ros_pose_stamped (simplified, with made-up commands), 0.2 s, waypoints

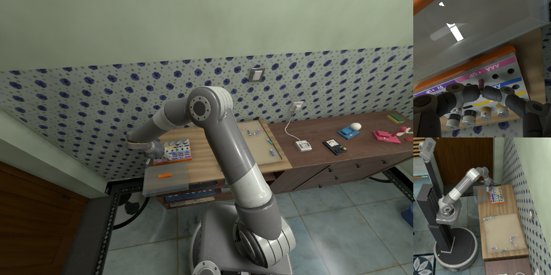R 440 462 912, 29 -9 -95, 26 96 -1, 3, tips 0 -15 158, 30 117 163, 0 11 161, -30 117 163. Base. Camera 16 163 1652, 62 4 -78, 7 -100 0
pose: {position: {x: 0.4396, y: 0.4620, z: 0.9125}, orientation: {x: 0.130, y: 0.980, z: -0.026, w: 0.151}}
gripper: {position: 0.0030}
thumb: {thumb_x: 0.0000, thumb_y: -0.0153, thumb_z: 0.1580}
index: {index_x: 0.0303, index_y: 0.1168, index_z: 0.1634}
middle: {middle_x: 0.0000, middle_y: 0.0109, middle_z: 0.1608}
ring: {ring_x: -0.0303, ring_y: 0.1171, ring_z: 0.1630}
base: {forward: 0.0000, left: 0.0000, turn_left: 0.000}

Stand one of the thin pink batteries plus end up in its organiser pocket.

pose: {position: {x: 0.4406, y: 0.4617, z: 0.9080}, orientation: {x: 0.131, y: 0.987, z: -0.016, w: 0.091}}
gripper: {position: 0.0000}
thumb: {thumb_x: 0.0000, thumb_y: -0.0138, thumb_z: 0.1570}
index: {index_x: 0.0303, index_y: 0.1164, index_z: 0.1640}
middle: {middle_x: 0.0000, middle_y: 0.0096, middle_z: 0.1603}
ring: {ring_x: -0.0303, ring_y: 0.1168, ring_z: 0.1633}
base: {forward: 0.0001, left: 0.0000, turn_left: 0.000}
